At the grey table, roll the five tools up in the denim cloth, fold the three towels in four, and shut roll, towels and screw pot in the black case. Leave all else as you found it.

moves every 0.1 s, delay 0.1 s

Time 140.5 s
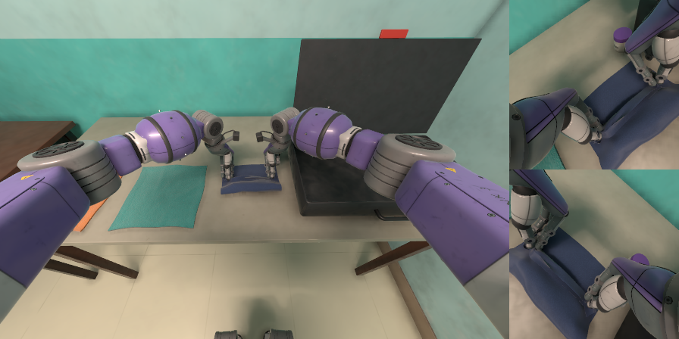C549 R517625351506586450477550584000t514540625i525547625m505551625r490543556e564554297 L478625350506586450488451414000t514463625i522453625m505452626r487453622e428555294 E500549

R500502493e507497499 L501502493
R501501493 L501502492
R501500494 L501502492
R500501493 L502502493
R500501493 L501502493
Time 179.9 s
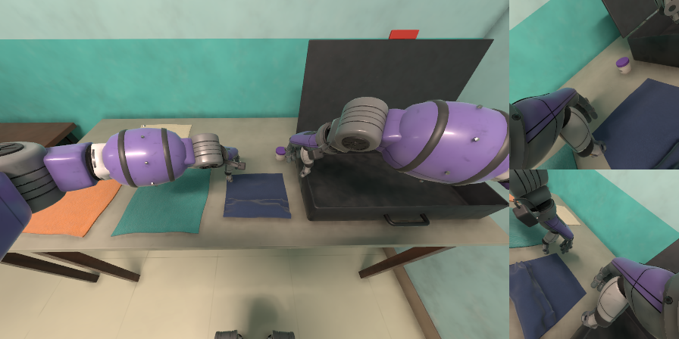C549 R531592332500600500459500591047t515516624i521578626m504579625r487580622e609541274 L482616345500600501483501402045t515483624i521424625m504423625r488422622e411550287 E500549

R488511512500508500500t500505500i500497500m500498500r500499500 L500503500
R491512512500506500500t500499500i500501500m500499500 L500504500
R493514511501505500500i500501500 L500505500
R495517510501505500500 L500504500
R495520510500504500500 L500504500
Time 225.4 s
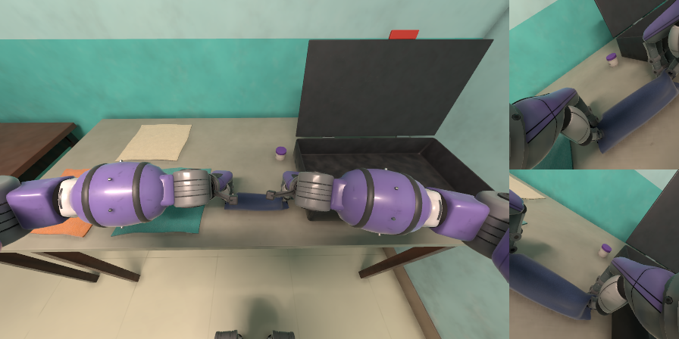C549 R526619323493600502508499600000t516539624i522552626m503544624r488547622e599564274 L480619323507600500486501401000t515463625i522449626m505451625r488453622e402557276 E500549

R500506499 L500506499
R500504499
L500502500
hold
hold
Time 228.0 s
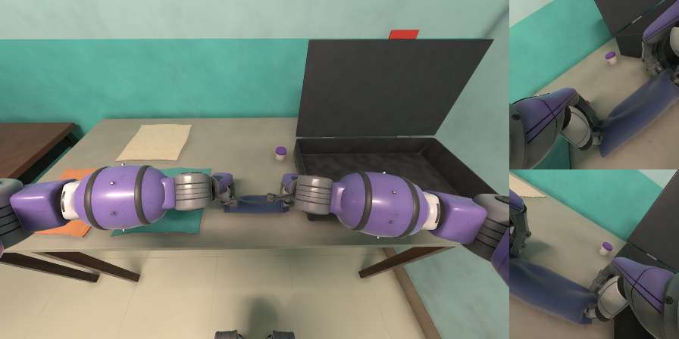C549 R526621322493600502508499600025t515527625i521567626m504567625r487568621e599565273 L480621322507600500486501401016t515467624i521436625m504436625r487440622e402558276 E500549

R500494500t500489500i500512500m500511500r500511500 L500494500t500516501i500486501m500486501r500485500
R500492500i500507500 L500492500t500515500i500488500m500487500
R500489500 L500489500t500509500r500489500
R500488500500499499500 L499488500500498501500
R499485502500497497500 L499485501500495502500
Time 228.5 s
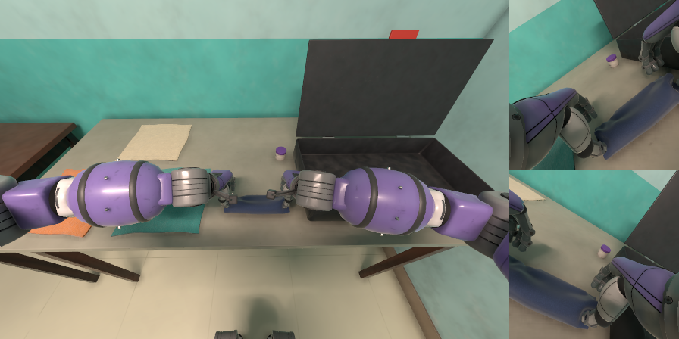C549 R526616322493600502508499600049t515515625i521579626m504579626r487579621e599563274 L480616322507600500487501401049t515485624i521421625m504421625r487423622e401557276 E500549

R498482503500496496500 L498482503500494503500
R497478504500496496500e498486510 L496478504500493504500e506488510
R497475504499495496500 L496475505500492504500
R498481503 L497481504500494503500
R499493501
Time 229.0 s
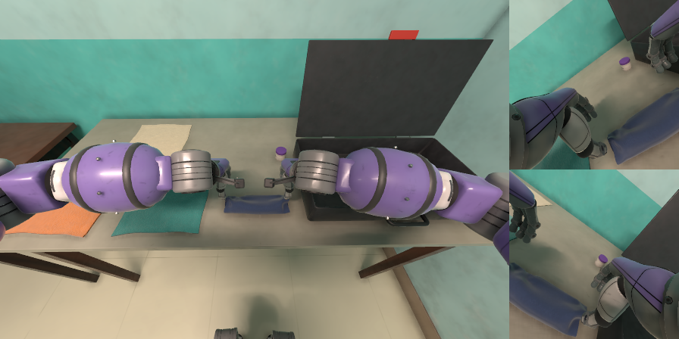C549 R525605324500600501500499600049t515515625i521579626m504579626r487579621e598558278 L478606324501600501499501400050t515486625i521421625m504420625r487420622e404552280 E500549

L500499500
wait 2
B500501500
B500504500
L499500500 B501509500
B501513500
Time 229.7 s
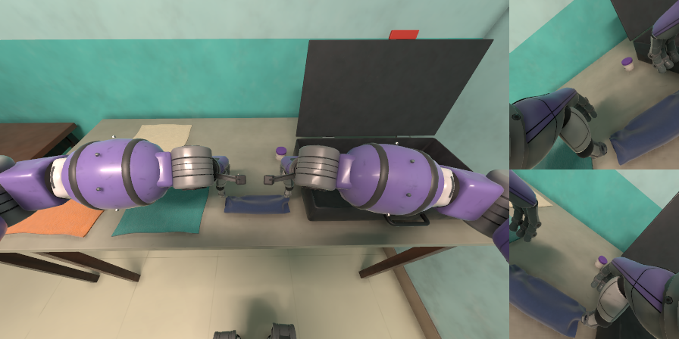C549 R524605324500600501500499600049t515515625i521579626m504579626r487579621e598557279 L478605324500600501500501400050t515486625i521421625m504420625r487420622e404552281 E500549

B501517500
B501521500
B501524500
B501526500
B501529500
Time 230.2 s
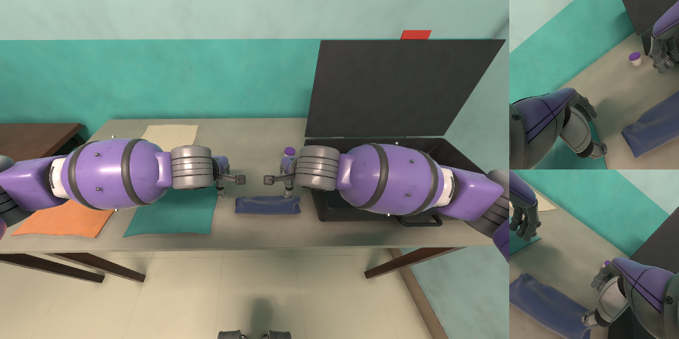C549 R524605324500600501500499600049t515515625i521579626m504579626r487579621e598557279 L478605324500600501500501400050t515486625i521421625m504420625r487420622e404552281 E500549

B502533500
B502535500
B502537500
B502536500
B502537500
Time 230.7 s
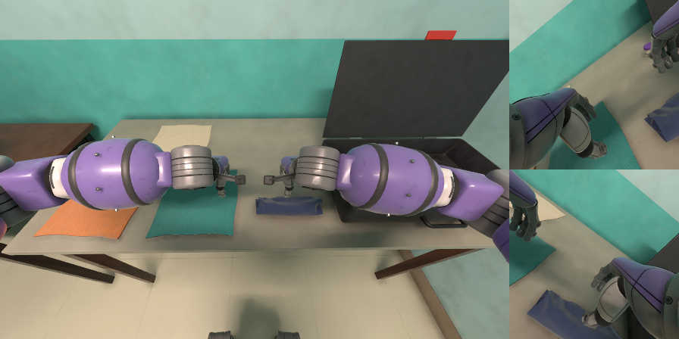C549 R525605324500600501500499600049t515515625i521579626m504579626r487579621e598557279 L478605324500600501500501400050t515486625i521421625m504420625r487420622e404552281 E500549

B502538500
B502538500
B502538500
B502536499
B502535499
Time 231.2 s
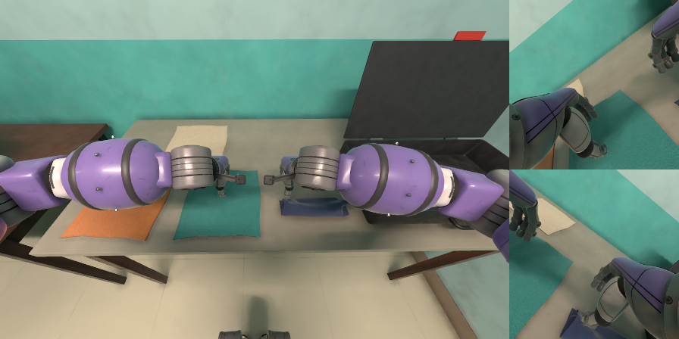C549 R525605324500600501500499600049t515515625i521579626m504579626r487579621e599557279 L478605324500600501500501400050t515486625i521421625m504420625r487420622e404552281 E500549

B501533500
B501531500
B501528500
B502525500
B501521500
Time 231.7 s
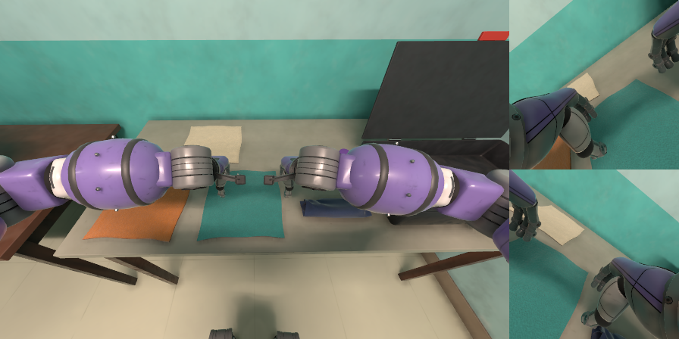C549 R525605324500600501500499600049t515515625i521579626m504579626r487579621e598557279 L478605324500600501500501400050t515486625i521421625m504420625r487420622e404552281 E500549

R501500501 B501518500
B501514500
B501510500
B500506500
hold
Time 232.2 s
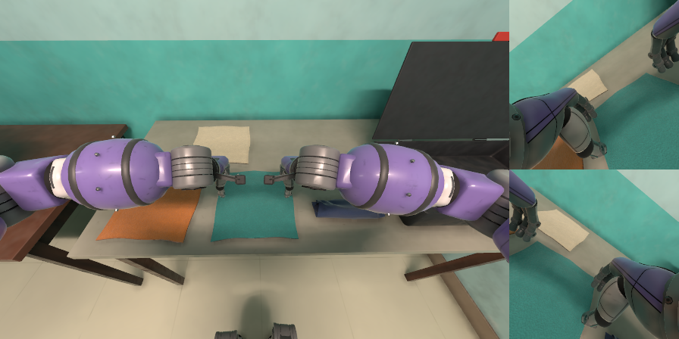C549 R525605324500600501500499600049t515515625i521579626m504579626r487579621e598557279 L478605324500600501500501400050t515486625i521421625m504420625r487420622e404552281 E500549

hold
hold
hold
hold
hold
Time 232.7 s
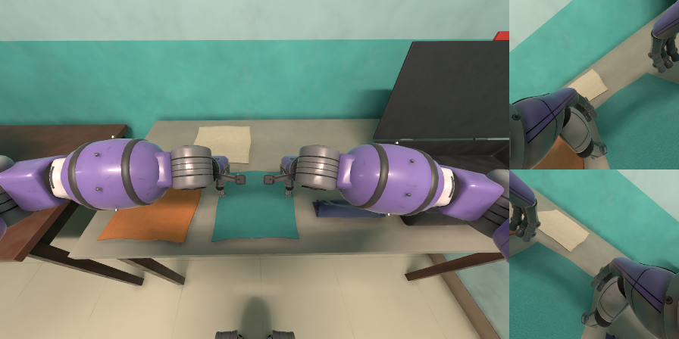C549 R525605324500600501500499600049t515515625i521579626m504579626r487579621e598557279 L478605324500600501500501400050t515486625i521421625m504420625r487420622e404552281 E500549

hold
R501515501 L501515500
R501529502500499500500 L501529500500499500500
R501533502 L501532500
R500528502501499500500 L501528500
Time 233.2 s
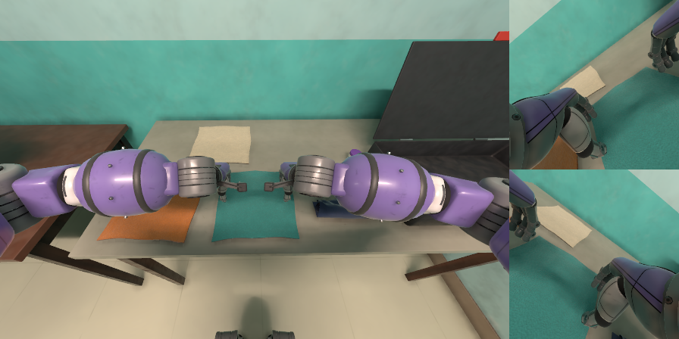C549 R525613325500600501499499600049t515515625i521579626m504579625r487579621e598560277 L478613324500600501501501400050t515486625i521421625m504420625r487420622e405555280 E500549

R500523501501498500500 L501524499500499500500e504510499
R500519500e499505498 L500520499e504507499
R501514500 L500513500501499500500e502505499
R500510500 L500510500
R500508500 L500508500
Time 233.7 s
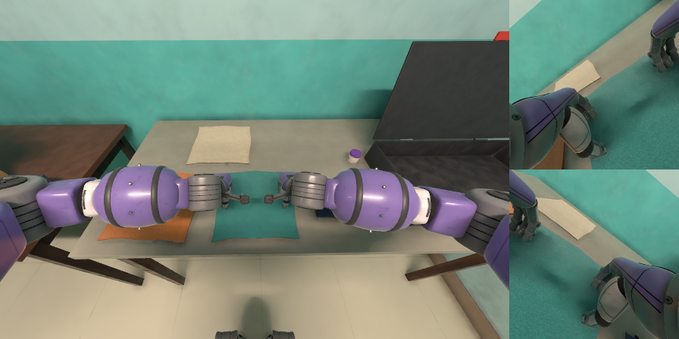C549 R525623325500600501498499600049t515515625i521579626m504579625r487579621e597564275 L478623324500600501503501400050t515486625i521421625m504420625r487420622e407560279 E500549

R500505500 L500505500
R500504500 L500504500
R500503500 L500503500
hold
hold
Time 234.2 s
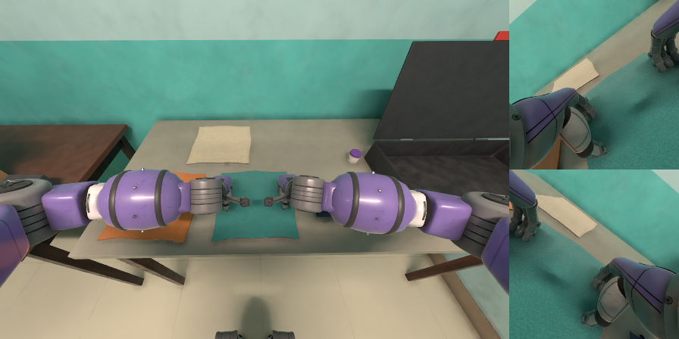C549 R525626325500600501498499600049t515515625i521579626m504579625r487579621e597565275 L478626324500600501503501400050t515486625i521421625m504420625r487420622e407562279 E500549

hold
R500502500 L500502500
R500503500 L500503500
R500503500
hold
Rm500501500
hold
Rt500503500i500497500m500497500r500497500 Lt500496500i500503500m500503500r500503500
Rt500505500i500495500m500495500r500495500 Lt500494500i500505500m500505500r500505500
Ri500495500m500495500 L500502500r500506500
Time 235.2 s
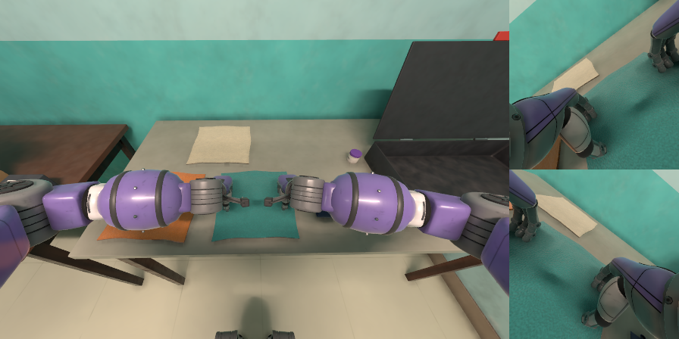C549 R525626325500600501498499600048t515515625i521578626m504578625r487578621e597566275 L479626324500600501503501400048t515485624i521422625m504422625r487422622e407562279 E500549

Rt500505500i500494500m500495500r500495500 Lt500495500i500505500m500505500r500506500
Rt500505500i500494500m500495500r500495500 Lt500495500i500505500m500505500r500506500
Ri500494500m500495500r500495500 Li500505500m500505500r500506500
Rt500505500i500494500m500495500r500495500 Lt500495500i500505500m500505500r500506500
Rt501506500i500494500m500495500r500495500 Lt500495500i500505500m500505500r500506500
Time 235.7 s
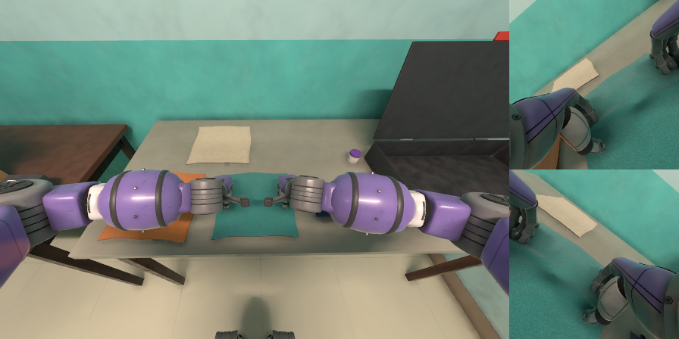C549 R525626325500600501498499600035t514519625i521569626m504570625r487570621e597566275 L479626324500600501503501400035t515480625i521430625m504429625r487431622e407562279 E500549

Ri500494500m500495500r500495500 Lt500494500i500505500m500505500r500506500
Rt500506500i500493500m500495500r500495500 Lt500494500i500505500m500505500r500506500
Rt500506499i500493499m500495500r500495500 Lt500494500i500505500m500505500r500506500
Rt500507499i500493499m500495500r500495500 Lt501493499i500505500m500505500r500506500
Rt500506500i500494500m500495500r500495500 Lt501493499i500505500m500505500r500506499
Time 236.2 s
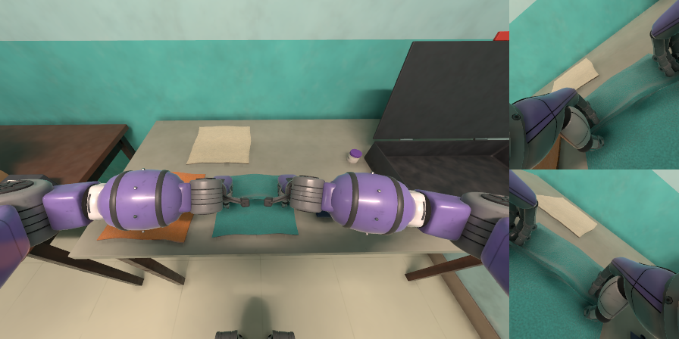C549 R525626325500600501498499600020t515526624i521560625m504562625r487562621e597566275 L479626324500600501503501400021t514473625i521437625m504437625r487441622e407562279 E500549

Ri500495500m500495500r500495500 Lt500494500i500505500m500505500r500506499
Rt500504500i500495500m500495500r500495500 Lt500496500i500505500m500505500r500506500
Rt500506500i500494500m500495500r500495500 Lt500496500i500505500m500505500r500505500
Rt500507499i500494499m500495500r500495500 Lt500494500i500506500m500505500r500505500
Rt500507499i500493498m500495500r500495500 Lt500494500i500506500m500505500r500504500
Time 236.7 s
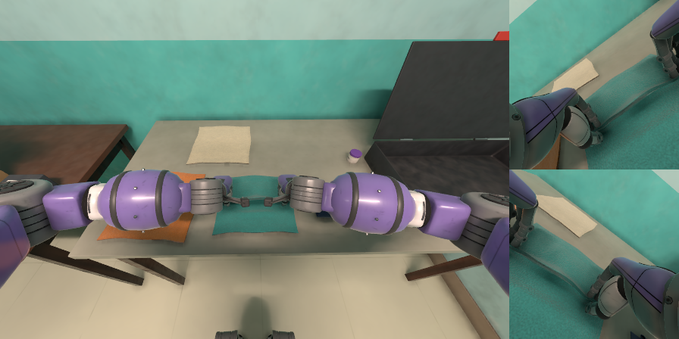C549 R525626326500600502498498600008t515531625i521553626m504554625r487554622e597566275 L479626324500600501503501400008t515467625i521444626m504444625r487450622e407562279 E500549

R501503500t500503499m500495500r500495500 Lt500493500i500507499m500506500
Ri500498500m500495500r500495500 Lt500497499i500508498m500506499
Rt501509498i500496499m500498499 Li500504499m500507499
Rt502520494i499490496m500496497 Lt501482494i499510496m500505497
Rt503530489i498484493m501494496 Lt502470490i498515494m501507496
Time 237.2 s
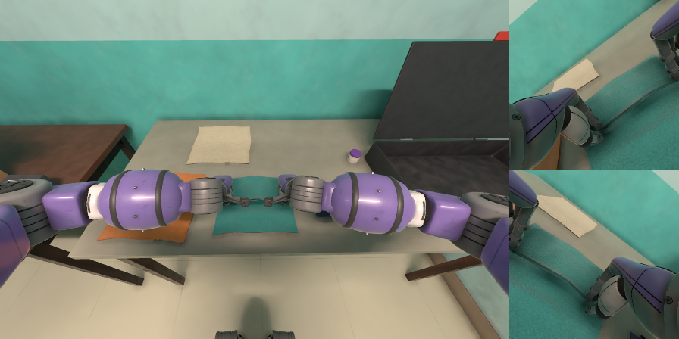C549 R525626326500600502498498600004t515531625i521551626m504550626r487548622e597566275 L479626325500600502503502400005t515469626i522449626m504449627r487453622e407562279 E500549

Rt503533487i498483492m501492496 Lt504463485i497519491m501508494
hold
Lm501509495
Ri498481492m500491496 Lt503465485
hold
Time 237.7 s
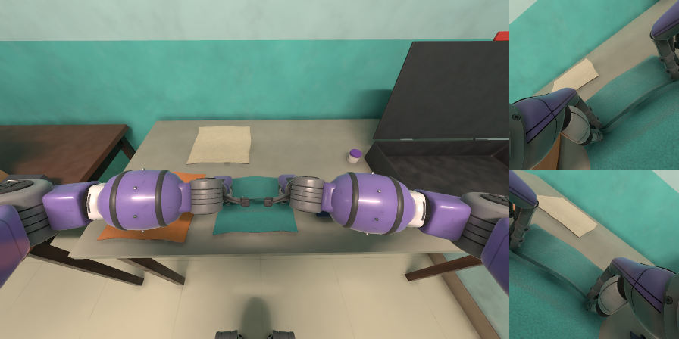C549 R525626326500600502498498600001t515534625i520551626m504550625r487547622e597566275 L479626324500600501503501400002t516465626i523448626m504448626r487453622e407562279 E500549

Rt504532486
Ri497481491m502491495
R501501500 L499501500
R501498500t503533486 L499498500
R500494500 L499494500
R500491500 L500491500
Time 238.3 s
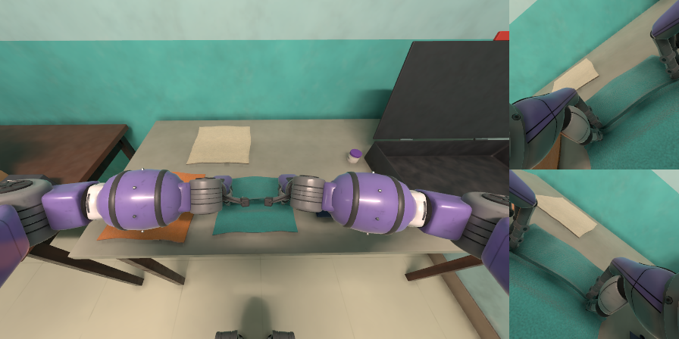C549 R525625325500600501498499600000t516534625i522550626m503549625r487547622e597565275 L479625324500600501503501400002t516465626i523448626m505448626r487453622e407562279 E500549

R500490500m502491495 L500490500
R501490500 L500490501
R500490500t503533486 L500490501
R500491500m500490495 L500491500
R500492500 L500493499
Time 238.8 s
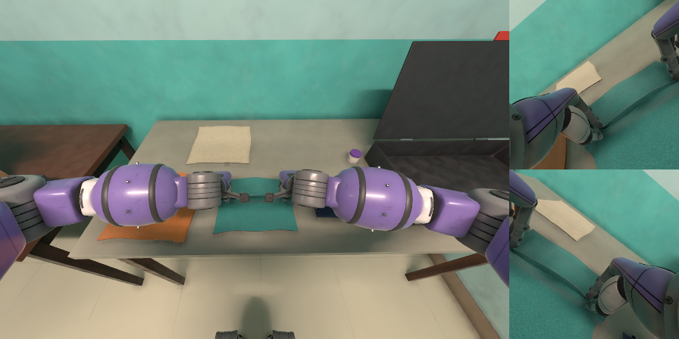C549 R525620325500600501498499600000t516534625i523550626m506549625r487547622e597564275 L479620324500600501503501400002t516465626i523448626m505448626r487453622e407560279 E500549

hold
L500499500
hold
hold
R500490500 L499490501
R500480500e502489505 L499480501500501500500e497487503
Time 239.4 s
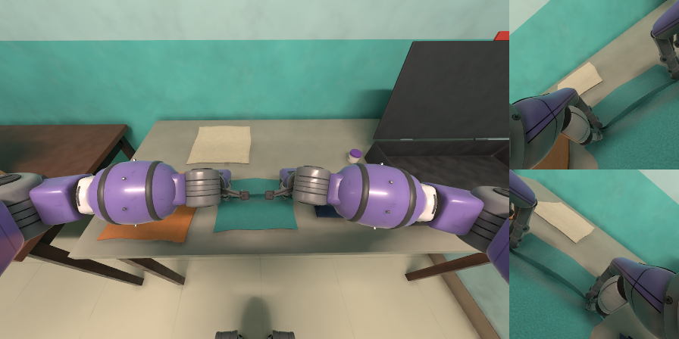C549 R525618325500600501498499600000t516534625i523550626m507549626r487547622e598563276 L479618324500600501503501400002t516465626i523448626m505448626r487453622e406559279 E500549

R500477501500501500500e502487506 L500477502
R501478501 L500478503500501500500
R500479501499501500500 L500480503500501500500
R500480502 L500480504499501500500
R500480506 L500480507
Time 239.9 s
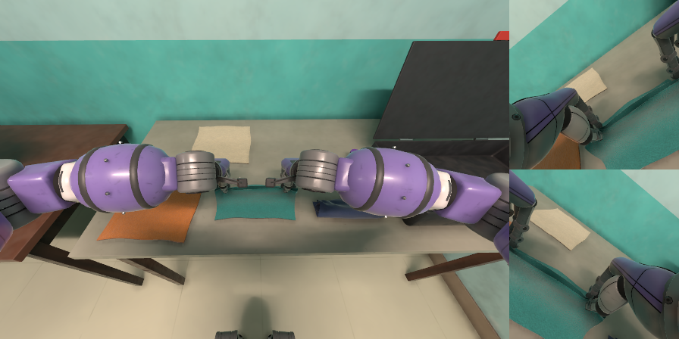C549 R525607326500600501499499600000t516534625i523550626m507549626r487547622e598558278 L478607325500600502501502400002t516465626i523448626m505448626r487453622e405553281 E500549

R500480510 L500480511
R500482514 L500482514
R500485516 L499485516
R500489518 L500488518e503490505
R500492520 L500492520e503492505
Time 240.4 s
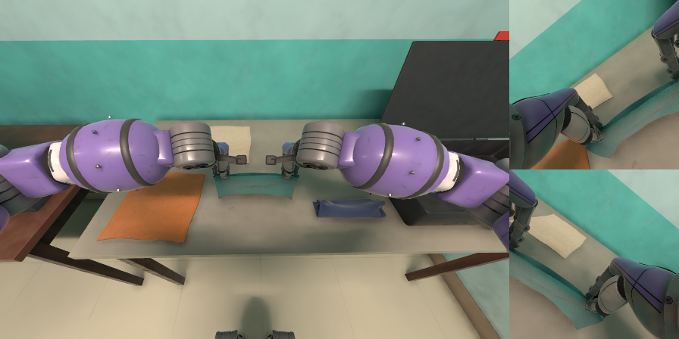C549 R525597331500600501499499600000t516534625i523550626m507549626r487547622e597553281 L478597331500600501500501400002t516465626i523448626m505448626r487453622e406548283 E500549

R500495521 L500495521e505495505
R500497521 L500497521e505497505
R500497514 L500498514501500500500
R501500505
hold
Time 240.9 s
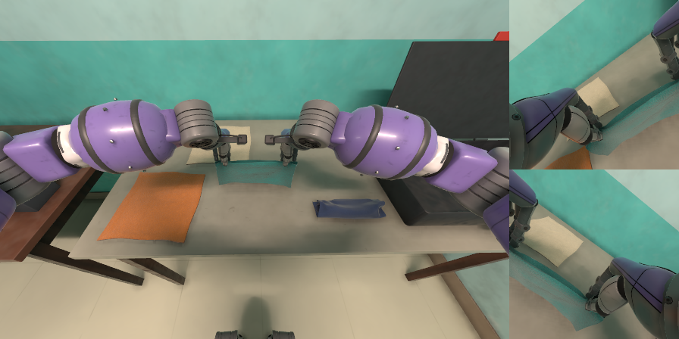C549 R525594341500600500499500600000t516534625i523550626m507549626r487547622e594551284 L479594341500600501500501400002t516465626i523448626m505448626r487453622e408545286 E500549

hold
R500500500 L499500500
hold
hold
hold
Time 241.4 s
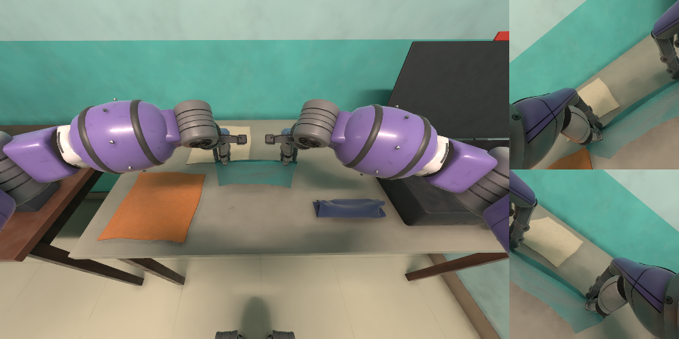C549 R525594342500600501499499600000t516534625i523550626m507549626r487547622e594551284 L478594342500600501500501400002t516465626i523448626m505448626r487453622e408545286 E500549

hold
hold
hold
hold
R500508495502500500500 L500508495502500500500
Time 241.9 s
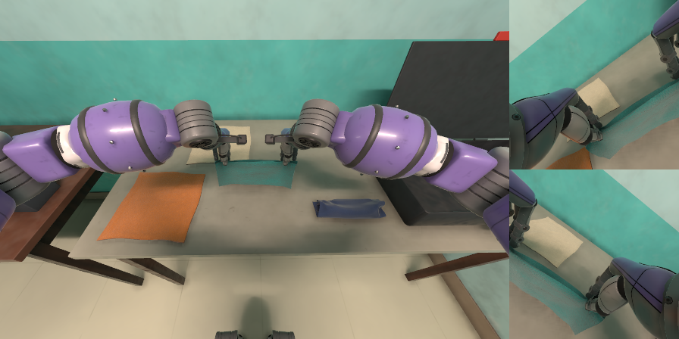C549 R525594342500600501499499600000t516534625i523550626m507549626r487547622e594551284 L478594342500600501500501400002t516465626i523448626m505448626r487453622e408545286 E500549

R500515490504500500500 L500515490503500500500
R500515487504500500500e506507493 L500515487504500500500
R500510485504500500500e506504493 L500510485504500500500
R500507482504500500500e507505492 L500507482504500500500
R501505479504500500500 L500505480504500500500
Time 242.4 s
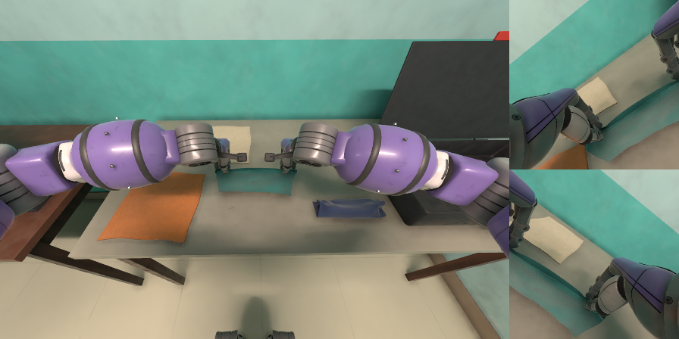C549 R525600337500600507499493600000t516535625i523550626m507549626r487547622e596554281 L478600336500600507500507400002t516465626i523447626m505448626r487453622e406549283 E500549

R501505478504500500500 L500505478504500500500
R500504479504500500500 L500504478504500500500
R500505480504500500500 L500505480504500500500
R500506481504500500500 L500506481504500501500
R500508482504500500500 L500508482504500501500e498506496
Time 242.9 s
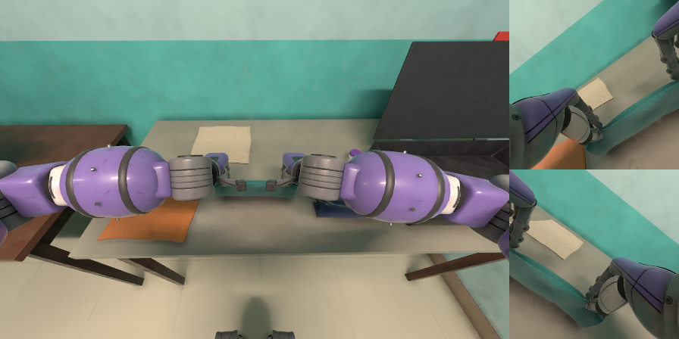C549 R525602326500599515500485599000t516535625i523550626m507550626r487547622e600558276 L478602326501599515500515401002t516464626i523447626m505448626r487453622e403554280 E500549

R500510483504500500500 L500510483505500500500
R500511484505500500500 L500511484505500500500
R500512485505500500500e501508494 L500512485504500500500
R500512486505500499500 L500513486504500500500
R500512487505500499500 L500512487505500500500
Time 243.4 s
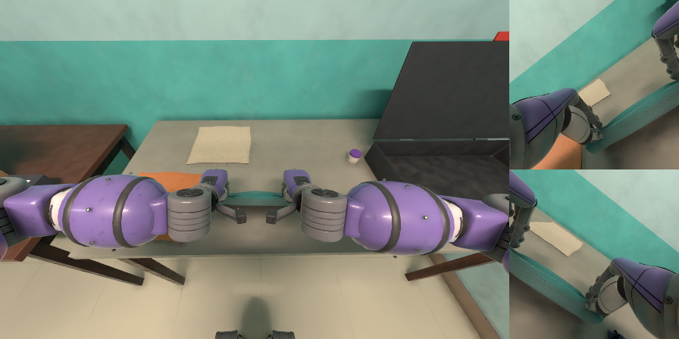C549 R525608317499597523500477597000t516535625i523550626m507550626r487547622e601563272 L478607317500597523500523403002t516464625i523447627m505448626r487453622e403559276 E500549

R500512486504500500500 L500512486505500500500
R500512487504500500500 L500512487504500500500
R500512488504500500500 L500512488504500500500
R500512489504500500500 L500512489504500501500e502508496
R500512490504500500500 L500512490504500501500e503508496
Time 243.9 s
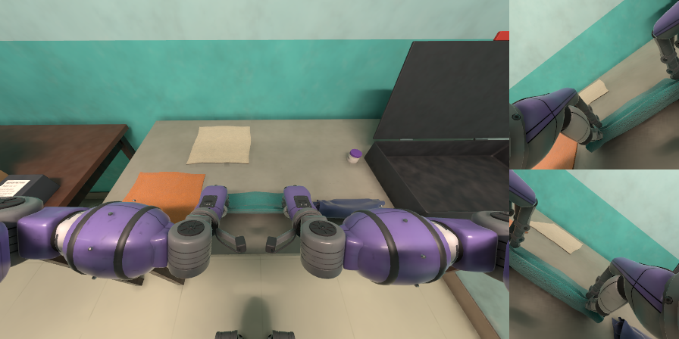C549 R525614310500595532500468595000t516535625i523550626m507550626r487547622e601569268 L478614310500595531500531405002t516464625i523446627m505447626r487453622e403565273 E500549

R500512490504500500500 L500512490505500500500e502509495
R501511490504500500500 L500511491504500500500
R501510492504500500500 L500510492504500500500
R500509493503500500500 L500509492503500500500
R500509493502500500500 L500509492502500500500
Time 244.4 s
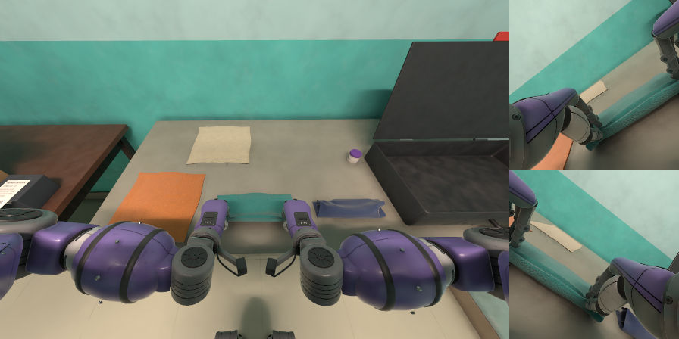C549 R525620305500592539500461592000t516535625i523551626m507550626r487547622e601574264 L479620305500592539500539408002t516464625i523446627m505447627r487453622e405570270 E500549

R500508493502500500500 L500508494
R500507494 L500507494501500500500
R500506494501500500500 L500506494502500500500
R500505495 L499505495
R500504497501500500500e499501501 L499504497
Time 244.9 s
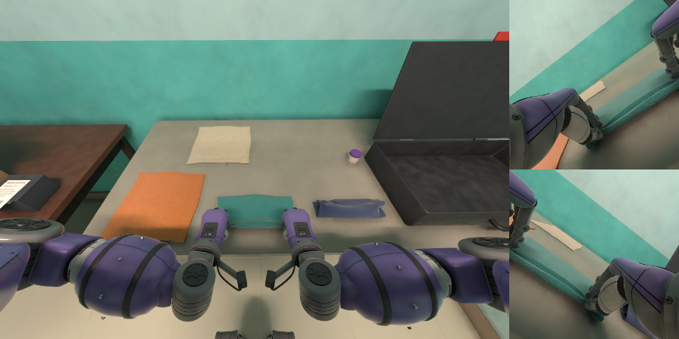C549 R525624302500591542500458591000t516535625i523551626m507550626r487547622e600576261 L479624302500591542500542409002t516464625i523446627m505447627r487453622e405574268 E500549

hold
hold
hold
R500500500t502528488i496483493m498491495r500501500 Lt502471487i496519492m500509495r500499500
Rt500514494i498496497m498500497r500508501 L500499500t501486494i498506497m499500497r500492500
R500499500t499498499i499510500m498513500r499515500 L500498500t499503498i497493499m499489499r499485500
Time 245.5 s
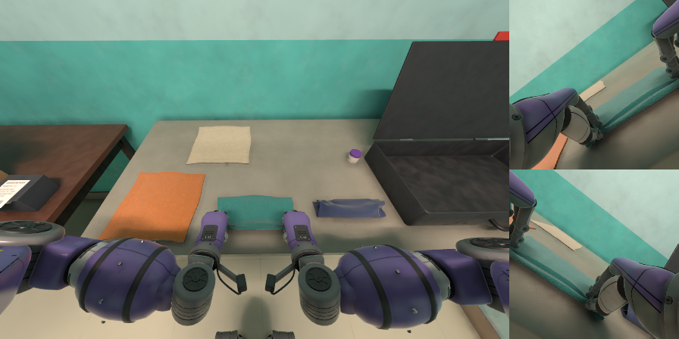C549 R525624301500591542500458591000t516535625i523551626m506550626r487547622e600577261 L478624301500591542500542409002t516464625i525447627m505447627r487452622e405574267 E500549

R500498500t499492500i498515501r500516500 L500498501t499509499i495489499m500488499r500484500
R501497501t499490500i498515499m499514499r501511500 L500497501t500511500i498485500m501489500
R500497501i498509499m500508499r501506500 L500497500i498490500m500495500r501494500
R500498500t500498500i500502499m500503499 Lt500503500i499496500
Li500501499m500501500
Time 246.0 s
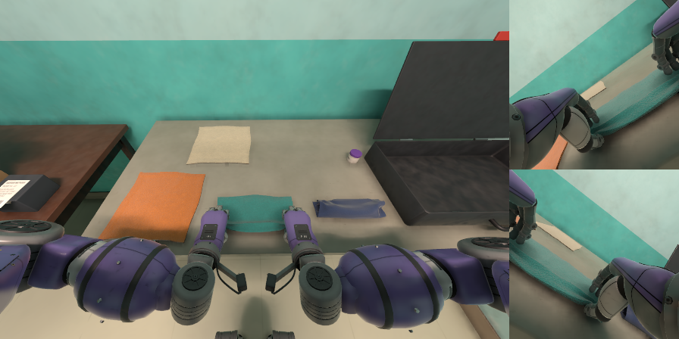C549 R525623301500591542500458591025t515527624i521568625m504566625r488565622e600576261 L478623301500591542500542409025t515473624i521432626m504433625r487435622e405574267 E500549

Rr500501500 Lt500499500
Ri500499500 Li500501500
R500499500t500498500i500502500m500503500r500503500 L500499500t500503500i500497500m500496500r500496500
R500495499t500492500i500508500m500508500r500508500 L500495499t500509500i500491500m500490500r500491500
R500491499t500486500i500513500m500513500r500511500 L500491498t500512500i500488500m500488500r500489500
R500489499t500487500i500513500m500513500r500512500 L500489499m500491500r500491500e499495504
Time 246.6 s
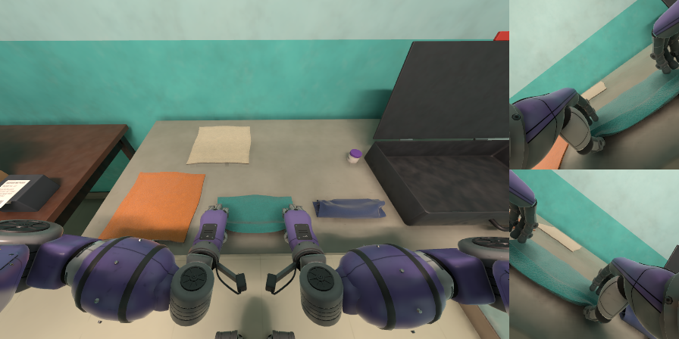C549 R525622301500591542500458591034t515522625i521572625m504572625r488572622e600576261 L478622301500591542500542409036t515479624i521427625m504427625r487427622e405574267 E500549

R500489500499498500500r500509500 L500489500
R499489502497492499500 L498489502497500500500
R499488504494487498500 L496488504494500500500
R497488505493484498500e517472506 L492488507493500500500
R495488507493483498500e515470506 L489488510493500500500
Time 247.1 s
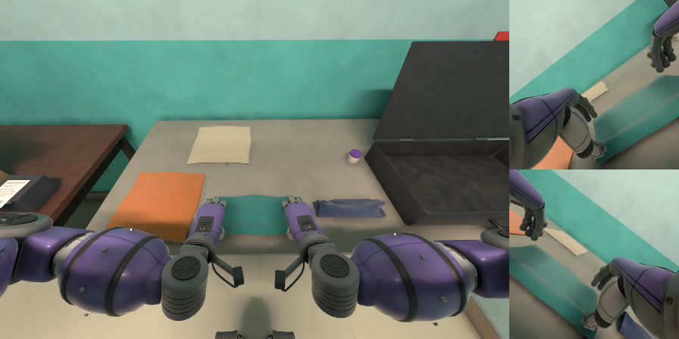C549 R525615302496593537487463592056t515512625i521582625m504582625r488583622e604570262 L477615302500593537500537407050t515485624i521421625m504421625r487420622e403570269 E500549

R494488508493484498500e512472505 L487489511493500500500
R494488509493484498500e510473506 L485489512493500500500
R493490510493483498500 L485489512493500500500
R492491510493483498500 L485489512493500500500
R492494509493484498500 L487490512493500500500
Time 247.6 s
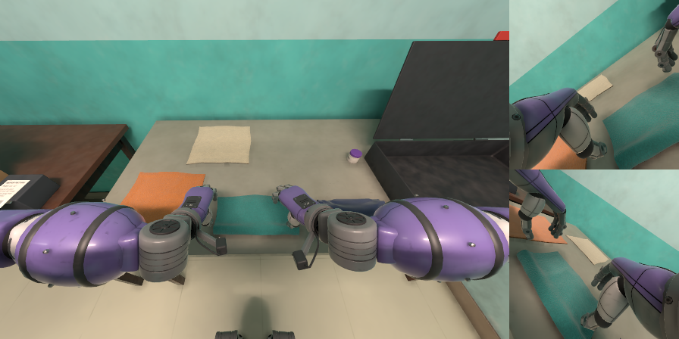C549 R521610306491597522457476587056t515512625i521582625m504583625r488583622e610556266 L470610307500597524500524403050t515485624i521421625m504421625r487420622e395559268 E500549

R492497508494484498500 L489492511494500500500
R492498506496483498500 L491492509495500500500
R492499506498482498500 L491493508496500500500
R492500505498483498500e495483512 L491494508497500500500
R491500505498483497500 L492494508497500500500
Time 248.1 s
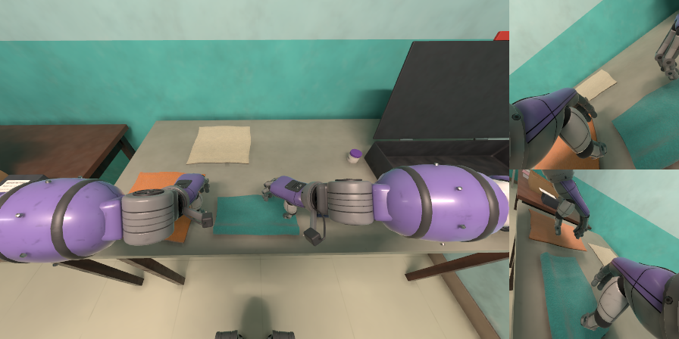C549 R516609309490599511430485570056t515512625i521582625m504583625r488583622e610546270 L464606312500599514500514401050t515485624i521421625m504421625r487420622e390551266 E500549

R490500505499482497500 L492493508497500500500e496488498
R490500504498482498500 L493494507497500500500e495488498
R489500504498482497500 L493495507497500500500
R489501504499483497500 L493495507497500500500
R489500504499483497500 L493495507497500500500
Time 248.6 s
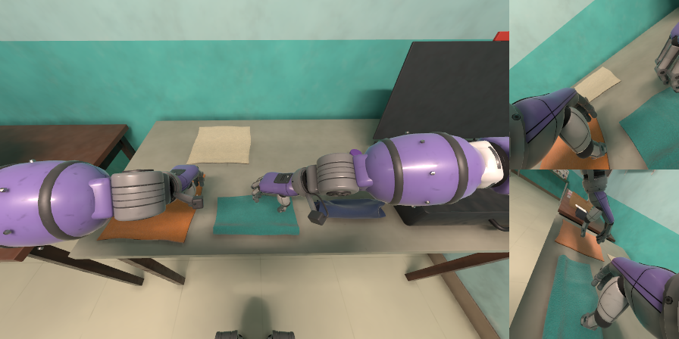C549 R511609311493600506410491543056t515512625i521582625m504583625r488583622e604536280 L460603316500600509500509400050t515485624i521421625m504421625r487420622e388546265 E500549

R489501504498483497500e478476519 L494495507497500500500
R488501504498483497500e477485517 L495496506497500500500
R487501504498482497500 L495496506497500500500
R487502503498482497500 L496497506498500500500
R488502501499483498500 L496498505498500500500
